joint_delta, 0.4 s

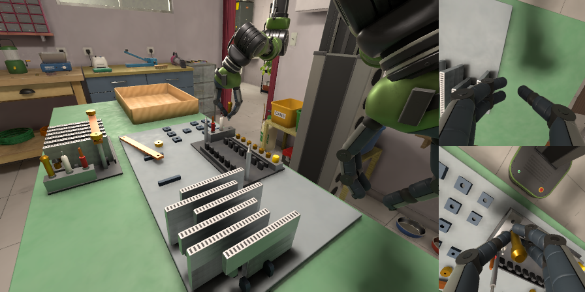R joints -32 -7 105 -36 -91 -102, 405 -86 111, -3 5 -100, -65 76 6, 0, tips 0 -8 145, 12 9 147, -12 8 147. L joints 16 14 90 -40 -97 -104, 523 418 179, 0 0 -100, -16 99 0, 16, tips 0 17 145, 12 -16 146, -12 -16 146. Torso joints 824. Base. Camera 804 479 348, -48 -74 -47, -85 53 2

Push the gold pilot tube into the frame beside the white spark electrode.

R498498466503525525500t500507497i500493497m500495498 L500500500500500500501t500500500i500500500m500500500 B500500500
